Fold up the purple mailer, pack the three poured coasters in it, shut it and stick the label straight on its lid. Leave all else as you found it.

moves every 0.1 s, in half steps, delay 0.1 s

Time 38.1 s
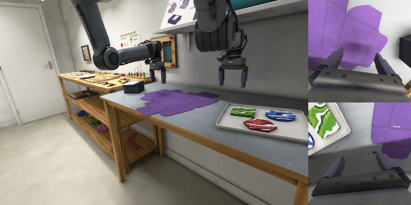C517 R591548439500600500436500577094e540489364 L503548504500600500436500577094e447501434

hold
R503500501
R514498503502496493500
R531494507503490481500
R547492511508484471500
R560490517509476464500
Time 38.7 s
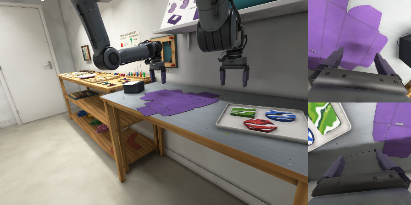C517 R594547440506600501434503575094e542489363 L503548504500600500436500577094e447501434

R562490521510468460500
R556490521511462457500e555496448
R542500518512454459500e562492439
R526512511515454468500e559488432
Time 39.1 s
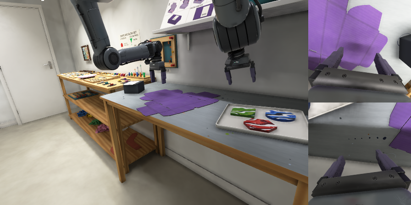C517 R607545444534593513422520559094e552489354 L503548504500600500436500577094e447502434

R510520505525466482500e553486427
R494524496533478498500e546486426
R480526487534486510500e539486429
R468528478529488519500e533484436
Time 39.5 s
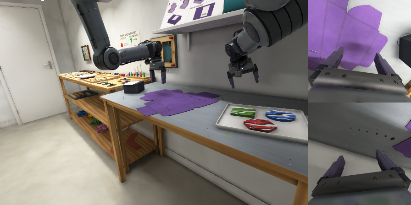C517 R609549445541581541412523541094e566485335 L503548504500600500436500577094e447501434

R461528472521490522500e527484444
R464524469514492520500e523484454
R470518473509494518500e517488467
R481510484505496513500e510492481
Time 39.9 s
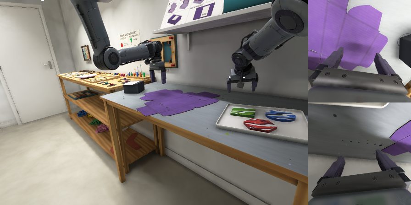C517 R601555439526579555407504537094e571482325 L503548504500600500436500577094e447501434

R491504495
hold
R500502500
hold
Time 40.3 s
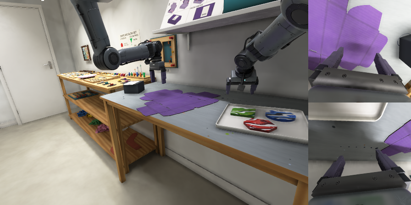C517 R600556437522579557407500536094e571482324 L503548504500600500436500577094e447501434

hold
L502500499
L509502496
L520502490
L532504483502498499500
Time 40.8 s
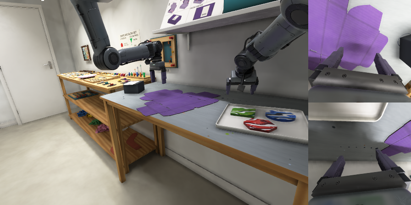C517 R600556437522579557407500536094e571482324 L504548504500600500436500577094e447501434

L544504476
L557506469502498499500e519498499
L567506463503496497500e524496495
L574506454503496497500e522496496
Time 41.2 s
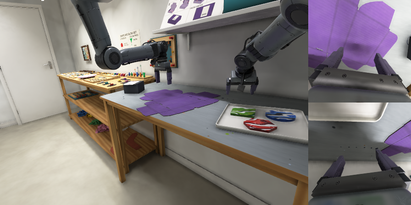C517 R600556437522579557407500536094e571482324 L513549499500600501435499576094e449501434

L579506443503496497500e525496499
L586506434502496495500e527496498
L588506422502496493500e528494495
L587506414502496493500e529492497
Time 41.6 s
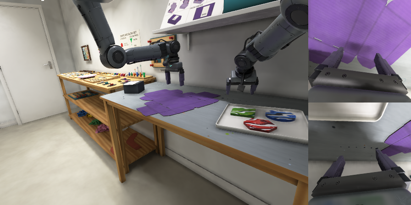C517 R600556437522579557407500536094e571482324 L533550484503600504432499574094e456500434

L583506405502496493500e531492496
L580506397499494492500e530492495
L571506390497494493500e532490494
L562506385495496493500e532490494
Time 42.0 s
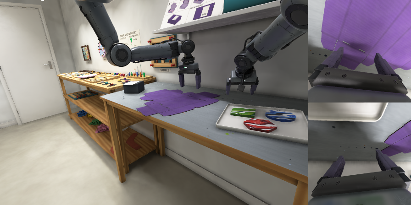C517 R600556437522579557407500536094e571482324 L551552463508600505430502571094e463498433

L551506383495494493500e532490494
L538508384494494496500e530490495
L524510387493494498500e528488493
L513512392494494500500e528488493
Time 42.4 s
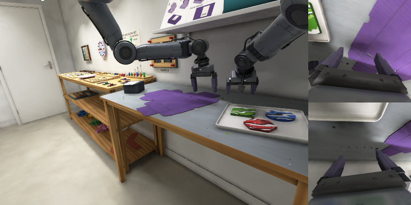C517 R600556437522579557407500536094e571482324 L560553440511599503427506568094e468496432

L502514400494494502500e526490494
L493514410495494504500e524490495
L486514420496494506500e523490493
L479514431496494506500e522490496
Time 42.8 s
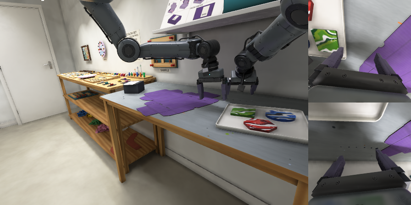C517 R600556437522579557407500536094e571482324 L560556416510600500424507565094e475493431

L474514444497494508500e518490497
L473514455498494507500e517490495
L476512462500494506500e516492496
L476512471501496508500e513494495
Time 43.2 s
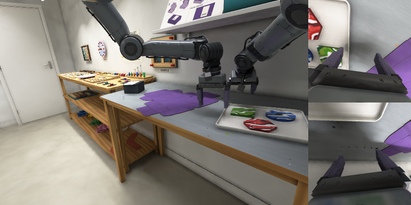C517 R600556437522579557407500536094e571482324 L556559405505600499421505561094e478491430

L479508480500496506500e511494496
L484506487500496504500e508496499
L490504491e506496498
L494502496501500502500
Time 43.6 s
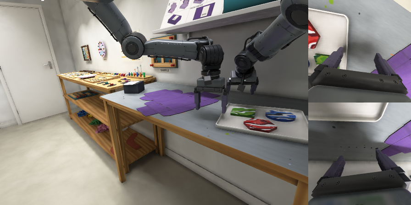C517 R600556437522579557407500536094e571482324 L551561400501600500419501559094e480490430

hold
hold
hold
R500492500e500492500 L499492498e502492499
R500478500e500478500 L499478498e502478499
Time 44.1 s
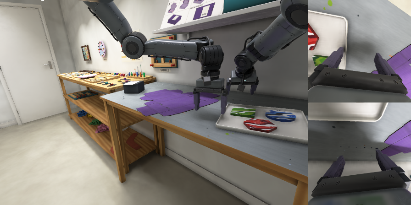C517 R600556437522579557407500536094e571482324 L550561400500600500419500559094e480490430

R502468499e500466500 L502468499e500466500
R500468500e500466500 L503470501e501466502
R500480500e500480500 L500482500e501478502
L498494501
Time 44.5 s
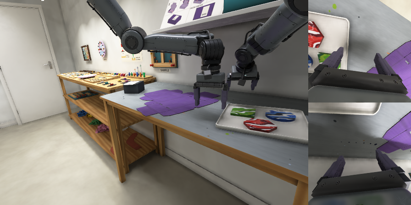C517 R600549437522579557407500536094e571475324 L551555400500600500419500559094e480483430

hold
hold
R500500500
hold
hold
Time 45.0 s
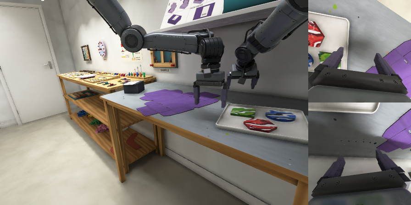C517 R600549437522579557407500536094e571475324 L550555400500600500419500559094e480483430

Le511490513
Le519484521
hold
hold
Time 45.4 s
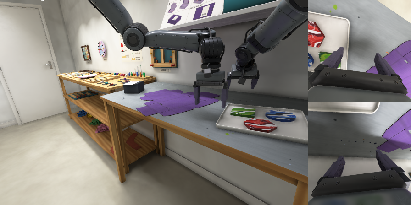C517 R600549437522579557407500536094e571475324 L551555400500600500419500559094e483481432

hold
hold
hold
B498503500
B493512500
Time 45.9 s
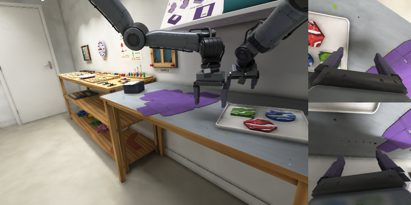C517 R600549437522579557407500536094e571475324 L550555400500600500419500559094e483481432

B487524500
B480535501
B474544501
B471550500
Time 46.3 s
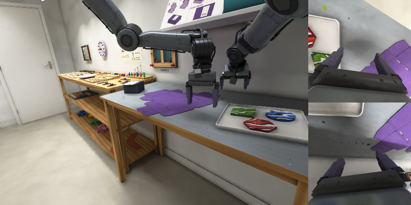C517 R587549442522579557407500536094e555475330 L538555405500600500419500559094e467481438

B470552500
B471550501
B474546501
B479538500
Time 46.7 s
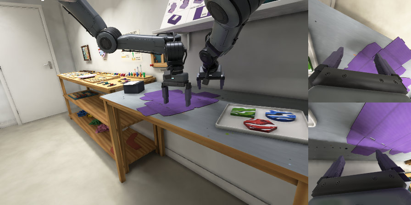C517 R565549450522579557407500535094e537475337 L516555413500600500419500558094e448481445

B485527500
B492514500
hold
hold
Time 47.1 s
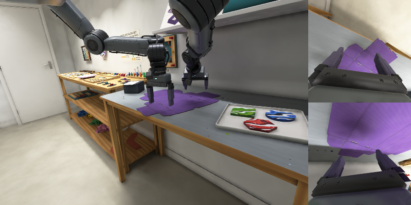C517 R551550456522579557407500536094e523475342 L502555418500600500419500558094e435481450

hold
hold
hold
hold
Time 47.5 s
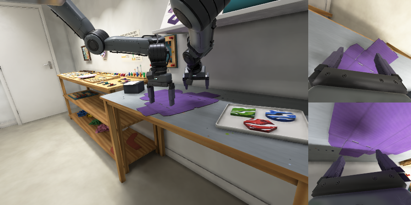C517 R552549455522579557407500536094e524475342 L503555418500600500419500558094e435481450

hold
R513504499500500500460 L497506499500500500460
R525508499502500499460 L493510498500500500460e488508496
R538510498502500499460 L490514497500500500460e481512495
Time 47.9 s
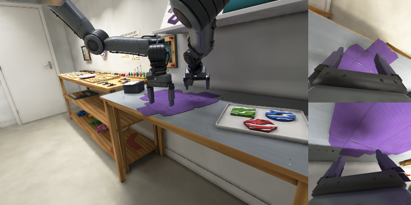C517 R555550455522579557407500536094e524475343 L502556418500600500419500558093e434482450

R544514498 L490518495e482512498
R551514499502500499500 L488520496500500500460
R551514497502500499460 L488520496500500500460
R548514496502500499460 L489520494500500500460
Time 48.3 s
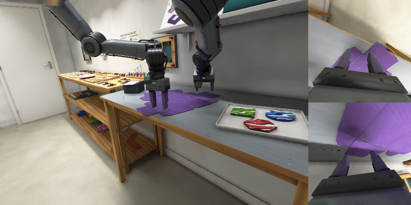C517 R564553455522578558406500535057e525474346 L500559417500600500419500558043e431484450

R549514498502500499460 L489520494500500500465
R549516498502500499465 L488518496
R548518501 L488518496
R540526504502500499500 L491516495
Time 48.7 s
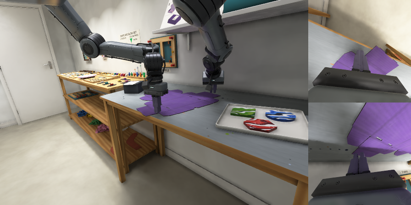C517 R575557454522578559406500535000e526472351 L497564416500600500419500558000e429485451

R536530505 L492512497
R526530507502502499500 L495506498
R518526508 L500504500
R508526503 L502510499
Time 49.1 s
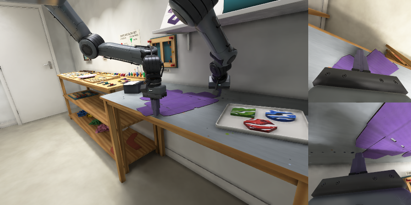C517 R582563456523577560407500536000e526470362 L496566415500600500419500558000e428486451

R500524500 L503518501
R491516495 L508514503
R486506491 L512506508
R480508482 L503506512499500498500
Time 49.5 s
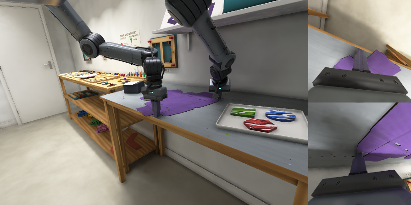C517 R581566455524576560407500536000e524470366 L497568415499600500419500559000e429485451

R480508471494498502500 L487506516
R479508463489498504500 L469506521
R472508457482500509500 L458506523
R466508453478500511500 L452506525
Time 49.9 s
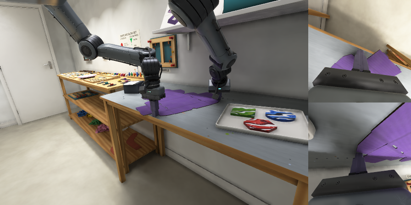C517 R579566449522580556407501536000e525472358 L493568418501600499419501559000e423487454

R463508450477498511500 L449506529
R457510446473498513500 L446506532e459510527
R454510443471498514500 L445506535e457506528
R449510441469498514500 L446506537e455506527
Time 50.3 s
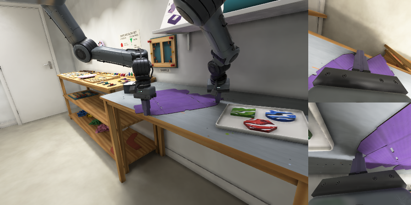C517 R573567439516590540407501536000e527471352 L483568424501600499419501559000e413490460

R443510438467498515500 L445506541e453504527
R438510441463498515500 L445506545e452504530
R432510441464500517500 L447506547e454500531
R428510442464500517500 L451506550e459496531
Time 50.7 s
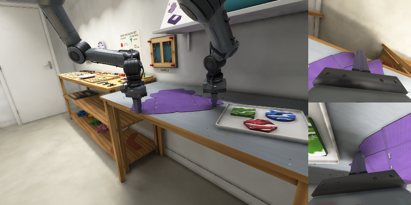C517 R565567428509597520407501536000e528470351 L473568431501600499419501559000e405490465

R423510442464498517500 L454506548
R424508444475498512500e494506491 L461502548
R424506444490502506500e492512454 L468500545
R424506444497512503500 L474498543
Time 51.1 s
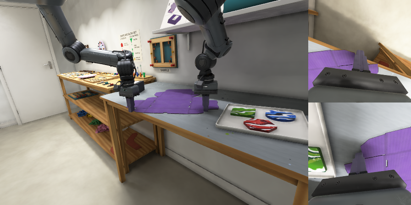C517 R551568417501600501407501536000e527471352 L464569442500600500419500559000e396489472

R423506451499520503500 L476498542
R423506457499526503500 L480498547
R421506464500528504500 L483500550
R421506469500528504500 L489498554502504499500e489480537
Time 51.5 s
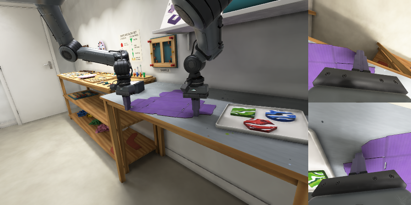C517 R537568406502600500414502551000e524475338 L458569449500600498420501559000e389487477

R422506477500526504500 L493498559504510499500e496478538
R423506485501524504500 L495498564506514498500e494480535
R424506493502522506500 L499496569507516497500
R425506500503520507500 L503496572510516498500
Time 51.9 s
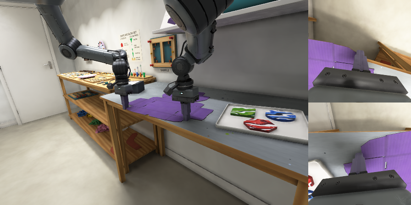C517 R524568397503600499427503569000e517478327 L454569453499600495428503570000e386483485

R428506507505518507500 L507496577510514498500
R430506515505514507500 L510496580511510496500
R437506521506512509500 L512496584513506495500
R456504526 L512492585514500497500
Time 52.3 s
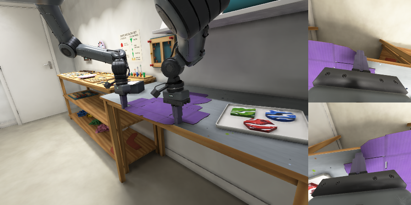C517 R516568393504600498436504576000e514480324 L453569455498600493438504578000e386481487

R469498525 L510488586
R481480527 L510468586
R491460536506500504540e511492506 L517450581517492495540
R497460563503500501540e528490543 L534450558514494492540
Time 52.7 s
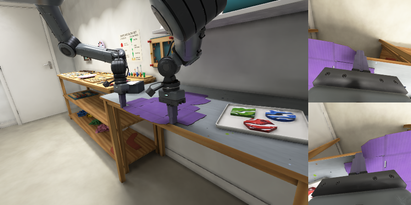C517 R511564394500600499437501577000e514480323 L451567461497600494438503578000e385480489

R501472590503500501540e540486579 L547462522508496488540
R493486585501500502540e543484597 L527502464499498492540
R490494579498500501540e538478601 L521516460496500495540
R498494593500500500540e530474602 L520516479496500495540
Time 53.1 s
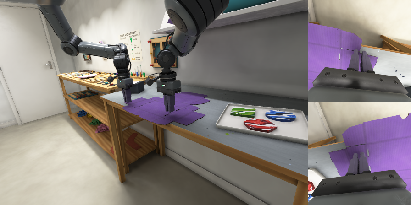C517 R510561413500600500437500577022e522476342 L459564460503600495437506578026e387480488

R501496596500500500540e511482594 L515512490499500496540
R497504585500500500540e491494587 L503510490499500498535
R496512577 L502506495
R499526552 L502502499
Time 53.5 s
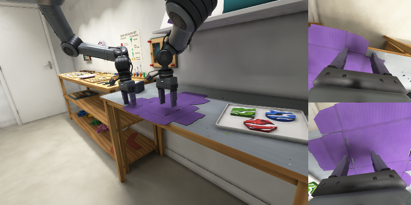C517 R510561432500600500437500577076e522474362 L461566458505600494437508577076e388481487

R500536522
R500538500
R499532498
R500518500
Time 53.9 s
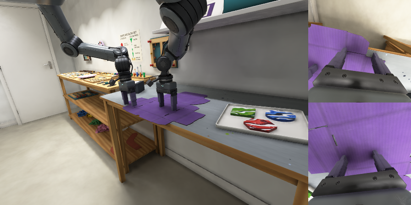C517 R510567435500600500437500578076e520475365 L461566458505600494437508577076e388481487

hold
hold
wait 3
L498498505
hold
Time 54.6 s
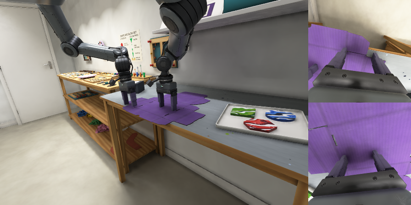C517 R510567435500600500437500577076e519475365 L461566458505600494437508577076e388481487

L499498503
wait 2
R500494500 L499480503
R499468498 L498458501
R499440486 L496440501503500503500e523480525
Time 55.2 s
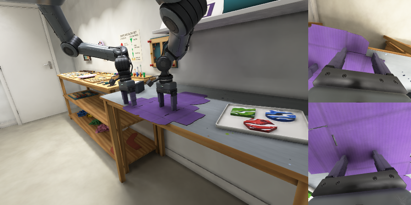C517 R510567435500600500437500578076e520475365 L461564458505600494437508577076e388481487

R500432468e534478472 L491438499507500508500e544466541
R497454443e547468456 L481466497507500508500e535468535
R493480421e551462443 L474500493507500506500e517480521
R485498407e542468432 L475512491504500505500e509488512
